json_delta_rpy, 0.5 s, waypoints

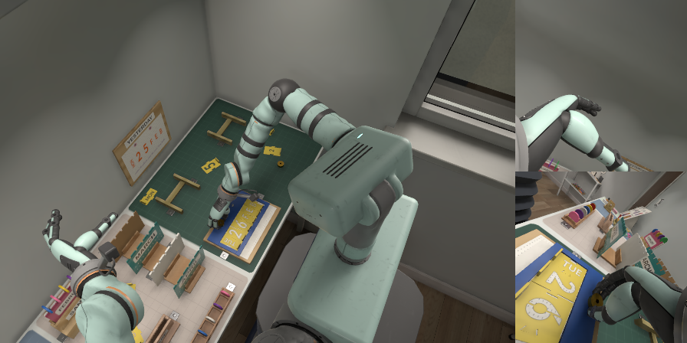R 413 -114 32, 0 0 -100, 28 96 0, 17, tips 11 24 105, 21 53 105, 5 54 105. L 452 202 587, 44 -85 -28, -89 -45 -1, 81, tips 13 10 103, 18 -89 104, 3 -89 105. Base. Camera 38 335 1196, 26 -49 -83, -88 -47 0

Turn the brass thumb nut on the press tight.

{"right": {"position": {"x": 0.4, "y": 0.1, "z": -0.7}, "rotation": {"roll": 0.1, "pitch": -0.1, "yaw": -39.5}, "grip": 0.00, "thumb": {"thumb_x": 1.2, "thumb_y": 23.0, "thumb_z": -9.0}, "index": {"index_x": -1.9, "index_y": -9.0, "index_z": -2.9}, "middle": {"middle_x": -0.9, "middle_y": -10.0, "middle_z": -4.0}}, "left": {"position": {"x": -0.1, "y": 0.1, "z": 0.0}, "rotation": {"roll": 0.1, "pitch": 0.0, "yaw": 0.0}}, "base": {"forward": 0.0, "left": 0.1, "turn_left": 0.0}}
